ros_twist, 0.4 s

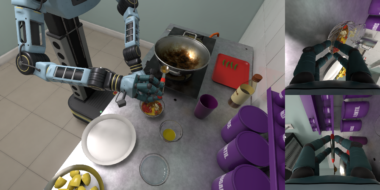R 653 -323 251, 97 24 0, 0 3 -100, 4, tips 19 -10 130, 19 10 131, -19 11 130, -19 -10 131. L 568 -223 49, 57 -45 -69, 62 -31 72, 0, tips 18 7 131, 19 -10 131, -19 -8 130, -19 10 131. Camera 725 -671 668, -22 58 -79, 90 43 6

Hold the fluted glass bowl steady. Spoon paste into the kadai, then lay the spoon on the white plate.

right_twist: {linear: {x: 0.052, y: 0.192, z: 0.025}, angular: {x: -0.05, y: -0.02, z: 0.25}}
right_gripper: {position: 0.000}
right_thumb: {thumb_x: 0.000, thumb_y: 0.000, thumb_z: 0.000}
right_index: {index_x: 0.000, index_y: 0.000, index_z: 0.000}
right_middle: {middle_x: 0.000, middle_y: 0.000, middle_z: 0.000}
right_ring: {ring_x: 0.000, ring_y: 0.000, ring_z: 0.000}
left_twist: {linear: {x: 0.000, y: 0.000, z: 0.000}, angular: {x: 0.00, y: 0.00, z: 0.00}}
left_gripper: {position: 0.000}
left_thumb: {thumb_x: 0.000, thumb_y: 0.000, thumb_z: 0.000}
left_index: {index_x: 0.000, index_y: 0.000, index_z: 0.000}
left_middle: {middle_x: 0.000, middle_y: 0.000, middle_z: 0.000}
left_ring: {ring_x: 0.000, ring_y: 0.000, ring_z: 0.000}
